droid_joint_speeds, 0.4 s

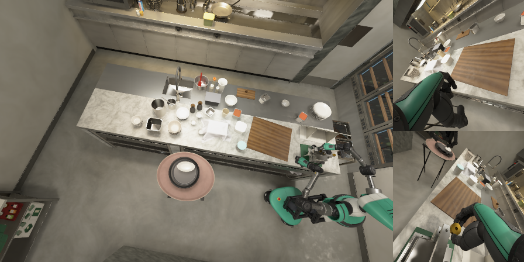R joints 90 18 -68 67 92 -75 -18, 565 25 285, -1 0 -100, 42 91 0, 23, tips 15 27 124, 24 65 125, 7 64 125, -10 43 56, -22 42 51. L joints 119 76 -94 112 73 -89 56, 466 358 330, 0 1 -100, -92 -39 0, 26, tips 16 -18 106, 17 -76 107, 6 -43 74, -10 -40 66, -21 -39 59. Torso joints 375. Base. Camera 292 1489 1925, 36 -9 -93, -13 -99 5

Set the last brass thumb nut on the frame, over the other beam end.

[-0.05, -0.09, 0.03, -0.16, 0.07, -0.04, -0.32, 0.92, 0.000, 0.000, 0.000, 0.000, 0.000, 0.000, 0.000, 0.000, 0.000, 0.000, 0.000, 0.000, 0.000, 0.000, 0.000, 0.00, 0.00, 0.00, 0.00, 0.00, 0.00, 0.00, 0.73, 0.000, 0.000, 0.000, 0.000, 0.000, 0.000, 0.000, 0.000, 0.000, 0.000, 0.000, 0.000, 0.000, 0.000, 0.000, 0.000, 0.000, 0.000, 0.000]
